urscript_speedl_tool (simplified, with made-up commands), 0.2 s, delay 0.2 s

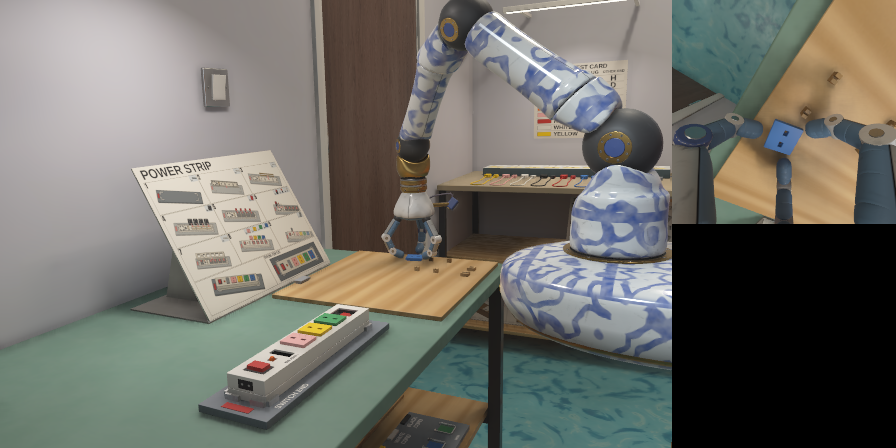R 167 330 1316, 1 100 0, -40 0 -92, 51, tips 0 -33 134, 29 17 134, -29 17 134. Base. Camera 348, -1 19 98, 100 4 0

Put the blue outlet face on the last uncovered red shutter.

speedl(in_tool([0.000, -0.009, 0.002, 0.00, 0.00, -0.30]), a=5)
rq_move(181)
set_thumb([0.000, 0.005, -0.001])
set_index([-0.009, -0.003, -0.001])
set_middle([0.008, -0.005, -0.001])
set_base([0.000, 0.000, 0.00])
